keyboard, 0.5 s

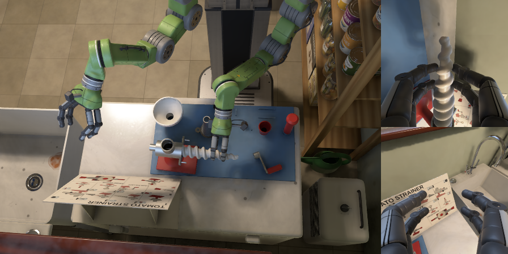R -456 1016 375, -46 57 -68, -83 0 56, 64, tips 18 -40 147, 18 40 146, -18 40 146, -18 -40 146. L -27 1289 354, -13 64 -75, -9 -77 -64, 22, tips 18 19 145, 18 -19 145, -18 -23 146, -18 23 145. Base. Camera 1424, -9 94 34, 99 10 0

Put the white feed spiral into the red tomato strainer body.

L> a30 w4 x15
